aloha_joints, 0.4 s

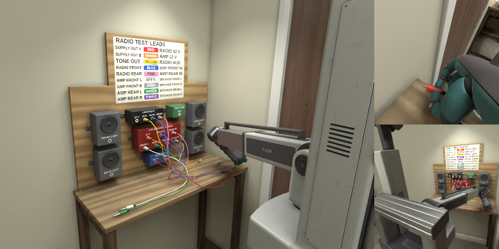R joints 12 80 224 -39 -95 156, 683 -283 885, 25 -41 -88, -91 -41 -7, 0, tips 18 38 104, 21 57 103, 7 32 70, -8 29 64, -17 31 56. Torso joints 679. Base. Camera -273 644 1419, 83 -50 -24, -51 -86 2
[0.208, 1.402, 0.224, -0.689, -1.664, 2.717, 0.00, 0.018, 0.038, 0.104, 0.021, 0.057, 0.103, 0.007, 0.032, 0.070, -0.008, 0.029, 0.064, -0.017, 0.031, 0.056, 0.679, 0.000, 0.000, 0.000]

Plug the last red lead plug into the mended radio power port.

[0.194, 1.416, 0.217, -0.691, -1.672, 2.706, 0.00, 0.019, 0.051, 0.095, 0.022, 0.044, 0.094, 0.007, 0.032, 0.071, -0.008, 0.029, 0.063, -0.016, 0.031, 0.056, 0.679, 0.000, 0.000, 0.000]
